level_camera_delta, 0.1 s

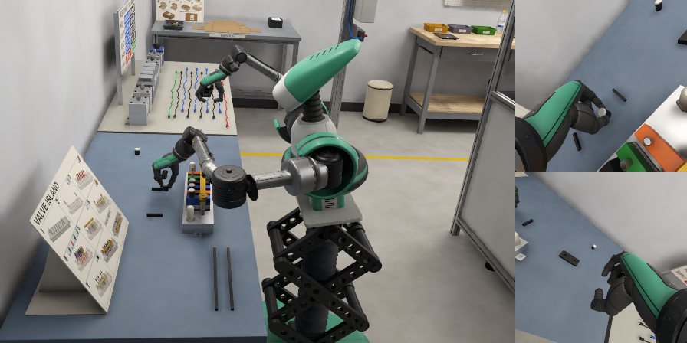R -144 673 1978, 0 100 -2, -100 0 -9, 16, tips 17 25 106, 17 68 108, 7 44 74, -10 40 66, -21 39 59. L -259 846 1599, -1 100 -1, 98 0 -20, 4, tips 15 -33 124, 16 -60 126, 6 -44 68, -10 -40 60, -21 -39 54. Base. Camera 897, 3 44 90, 100 -7 0

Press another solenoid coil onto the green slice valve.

R500500500500500500501t500500500m500500500r500500499l500500500 L500497500500500500496t504472488i506527487m500500498r500499498l500500499 B500500500
